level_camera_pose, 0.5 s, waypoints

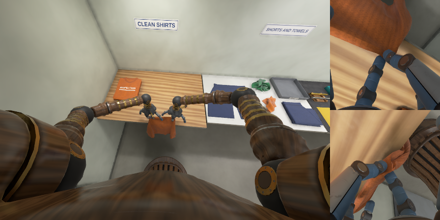R 85 985 469, -4 100 -4, -31 -5 -95, 1, tips 0 -8 179, 115 0 177, -4 13 181, -116 0 177. L -140 985 489, 3 100 -4, -31 -3 -95, 0, tips 0 8 182, 116 0 177, 2 -10 184, -116 0 177. Base. Head 5 60. Camera 1873, 0 87 50, 100 0 0
R521746367496600496469495405001t500500500i500500500m500500500r500500500 L465746372503600496469497405000t500500500i500500500m500500500r500500500 B500500500 E500500

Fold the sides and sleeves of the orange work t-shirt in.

R522745373495600494469492405000t500525483m504460471 L465745378502600493469494405000t500469479m498545468
